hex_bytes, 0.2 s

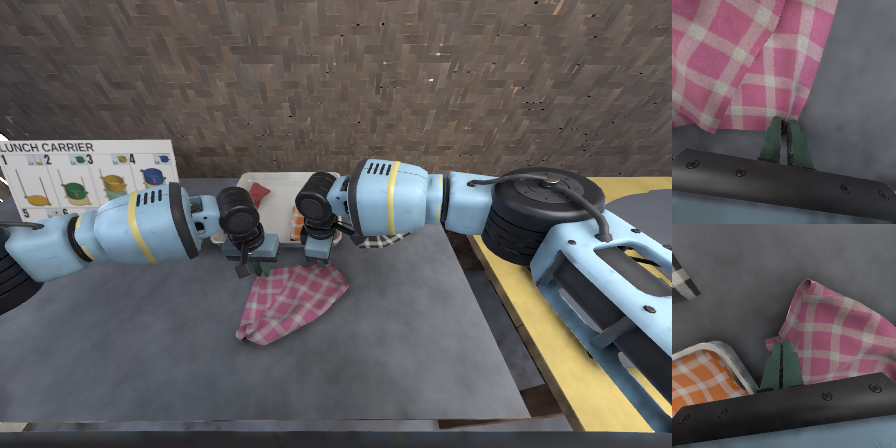R -31 469 324, 0 100 0, -16 0 -99, 1. L -186 493 313, 0 100 0, -100 0 4, 9. Base. Head 0 46. Camera 1306, 0 72 70, 100 0 0

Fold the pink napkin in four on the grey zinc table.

800800800800800800FFF800800800800800800E9D800800800800800
